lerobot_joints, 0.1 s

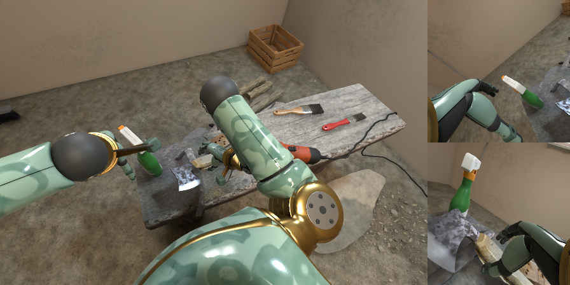R joints 107 2 -17 138 -25 85 30, 343 -191 81, 23 32 -92, 97 -16 19, 52, tips 13 8 104, 18 72 105, 3 73 105. L joints 146 9 59 113 99 58 -84, 375 6 285, 0 0 -100, -100 0 0, 81, tips 13 10 103, 18 -89 104, 3 -90 105. Torso joints 374. Camera 109 -43 650, 41 -32 -85, -61 -79 0
{"right_j1.pos": 107.4, "right_j2.pos": 2.4, "right_j3.pos": -17.1, "right_j4.pos": 137.5, "right_j5.pos": -24.7, "right_j6.pos": 85.0, "right_j7.pos": 29.5, "right_grip.pos": 65, "right_thumb_x.pos": 12.8, "right_thumb_y.pos": 7.8, "right_thumb_z.pos": 104.3, "right_index_x.pos": 17.5, "right_index_y.pos": 72.4, "right_index_z.pos": 105.4, "right_middle_x.pos": 3.5, "right_middle_y.pos": 73.0, "right_middle_z.pos": 105.2, "left_j1.pos": 146.5, "left_j2.pos": 9.1, "left_j3.pos": 59.4, "left_j4.pos": 112.8, "left_j5.pos": 99.0, "left_j6.pos": 58.1, "left_j7.pos": -84.1, "left_grip.pos": 100, "left_thumb_x.pos": 12.7, "left_thumb_y.pos": 10.3, "left_thumb_z.pos": 103.3, "left_index_x.pos": 17.8, "left_index_y.pos": -89.0, "left_index_z.pos": 104.3, "left_middle_x.pos": 3.5, "left_middle_y.pos": -89.5, "left_middle_z.pos": 105.3, "t1.pos": 373.9}

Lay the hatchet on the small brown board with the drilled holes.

{"right_j1.pos": 104.2, "right_j2.pos": 2.1, "right_j3.pos": -14.8, "right_j4.pos": 134.2, "right_j5.pos": -22.3, "right_j6.pos": 84.4, "right_j7.pos": 28.9, "right_grip.pos": 57, "right_thumb_x.pos": 12.8, "right_thumb_y.pos": 9.4, "right_thumb_z.pos": 104.3, "right_index_x.pos": 17.5, "right_index_y.pos": 69.9, "right_index_z.pos": 105.4, "right_middle_x.pos": 3.5, "right_middle_y.pos": 70.1, "right_middle_z.pos": 105.2, "left_j1.pos": 146.5, "left_j2.pos": 9.1, "left_j3.pos": 59.4, "left_j4.pos": 112.8, "left_j5.pos": 99.0, "left_j6.pos": 58.1, "left_j7.pos": -84.1, "left_grip.pos": 100, "left_thumb_x.pos": 12.7, "left_thumb_y.pos": 10.3, "left_thumb_z.pos": 103.3, "left_index_x.pos": 17.8, "left_index_y.pos": -89.0, "left_index_z.pos": 104.3, "left_middle_x.pos": 3.5, "left_middle_y.pos": -89.5, "left_middle_z.pos": 105.3, "t1.pos": 373.9}
